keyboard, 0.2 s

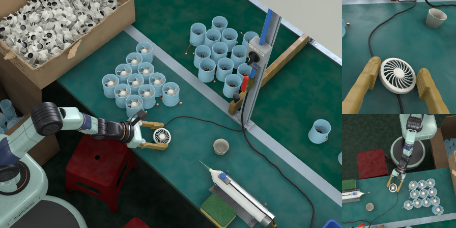R -3 1522 766, 82 55 17, 19 2 -98, 58. Camera 1541, 2 87 49, 100 -2 0

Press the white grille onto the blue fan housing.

> d4 r2 s3 e1 x10
